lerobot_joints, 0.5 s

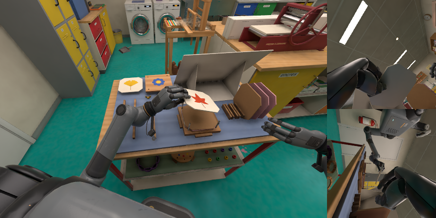R joints 2 45 4 81 -45 84 33, 516 -297 102, 69 64 -35, -48 75 45, 16, tips 17 30 123, 25 63 125, 6 63 124, -14 63 121. L joints -7 15 -3 127 117 -39 -85, 504 48 178, 61 -77 -16, -2 19 -98, 0, tips 17 -40 123, 24 -55 125, 6 -53 124, -13 -50 121. Torso joints 565. Base. Head 17 48. Camera 126 23 518, 64 20 -74, 30 -95 0
{"right_j1.pos": 1.6, "right_j2.pos": 45.2, "right_j3.pos": 4.1, "right_j4.pos": 81.3, "right_j5.pos": -45.3, "right_j6.pos": 83.6, "right_j7.pos": 32.8, "right_grip.pos": 17, "right_thumb_x.pos": 16.7, "right_thumb_y.pos": 30.5, "right_thumb_z.pos": 123.2, "right_index_x.pos": 25.0, "right_index_y.pos": 63.2, "right_index_z.pos": 124.9, "right_middle_x.pos": 5.6, "right_middle_y.pos": 63.1, "right_middle_z.pos": 124.2, "right_ring_x.pos": -14.0, "right_ring_y.pos": 63.4, "right_ring_z.pos": 120.9, "left_j1.pos": -7.2, "left_j2.pos": 15.2, "left_j3.pos": -3.4, "left_j4.pos": 127.1, "left_j5.pos": 116.6, "left_j6.pos": -39.0, "left_j7.pos": -85.0, "left_grip.pos": 0, "left_thumb_x.pos": 16.9, "left_thumb_y.pos": -39.9, "left_thumb_z.pos": 123.1, "left_index_x.pos": 24.2, "left_index_y.pos": -55.3, "left_index_z.pos": 124.6, "left_middle_x.pos": 5.6, "left_middle_y.pos": -52.5, "left_middle_z.pos": 124.5, "left_ring_x.pos": -12.8, "left_ring_y.pos": -49.8, "left_ring_z.pos": 121.4, "t1.pos": 565.0, "forward.pos": 0.0, "left.pos": 0.0, "turn_left.pos": 0.0, "pan.pos": 17.4, "tilt.pos": 48.1}

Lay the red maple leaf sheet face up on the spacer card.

{"right_j1.pos": 19.6, "right_j2.pos": 50.0, "right_j3.pos": -2.9, "right_j4.pos": 59.5, "right_j5.pos": -51.4, "right_j6.pos": 94.4, "right_j7.pos": 14.3, "right_grip.pos": 17, "right_thumb_x.pos": 16.7, "right_thumb_y.pos": 30.3, "right_thumb_z.pos": 123.3, "right_index_x.pos": 24.8, "right_index_y.pos": 63.2, "right_index_z.pos": 124.9, "right_middle_x.pos": 5.6, "right_middle_y.pos": 63.9, "right_middle_z.pos": 124.2, "right_ring_x.pos": -14.2, "right_ring_y.pos": 63.0, "right_ring_z.pos": 120.8, "left_j1.pos": -7.4, "left_j2.pos": 14.4, "left_j3.pos": -3.6, "left_j4.pos": 126.8, "left_j5.pos": 116.8, "left_j6.pos": -39.3, "left_j7.pos": -85.9, "left_grip.pos": 0, "left_thumb_x.pos": 21.9, "left_thumb_y.pos": -75.5, "left_thumb_z.pos": 103.5, "left_index_x.pos": 22.2, "left_index_y.pos": -34.5, "left_index_z.pos": 114.3, "left_middle_x.pos": 5.6, "left_middle_y.pos": -41.6, "left_middle_z.pos": 118.4, "left_ring_x.pos": -11.9, "left_ring_y.pos": -43.5, "left_ring_z.pos": 118.7, "t1.pos": 565.5, "forward.pos": 0.0, "left.pos": 0.0, "turn_left.pos": 0.0, "pan.pos": 17.4, "tilt.pos": 48.1}
